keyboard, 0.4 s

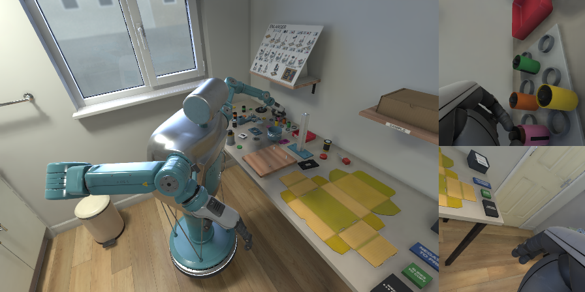R -26 499 310, 0 100 0, 92 0 -38, 96, tips 15 -12 123, 21 106 124, 4 106 125. L 385 732 1402, 16 90 40, -92 0 38, 7, tips 17 -31 107, 18 -62 108, 7 -45 63. Base. Camera 1541, -5 57 82, 100 9 0

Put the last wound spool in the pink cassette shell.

L> f1 z2 thumb 0 7 3 index -1 -8 3
